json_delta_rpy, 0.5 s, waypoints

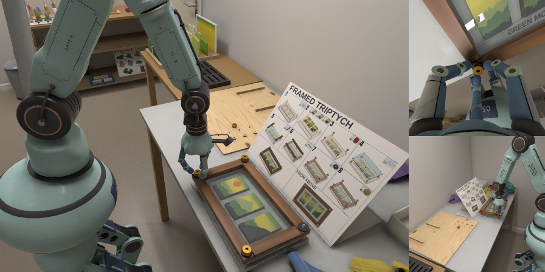R 314 -117 878, 0 0 -100, -86 -50 0, 27, tips 0 -21 147, 19 12 147, -18 11 147. Base. Camera 63 -712 1478, 34 73 -59, 91 -42 -1

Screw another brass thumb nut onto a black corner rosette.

{"arm": {"position": {"x": -2.1, "y": 1.1, "z": 0.0}, "rotation": {"roll": 0.0, "pitch": 0.0, "yaw": 63.1}, "thumb": {"thumb_x": 0.0, "thumb_y": -0.6, "thumb_z": 0.3}, "index": {"index_x": 0.1, "index_y": -1.1, "index_z": 0.0}, "middle": {"middle_x": -0.1, "middle_y": -0.1, "middle_z": 0.0}}, "base": {"forward": 0.1, "left": 0.0, "turn_left": 0.0}}
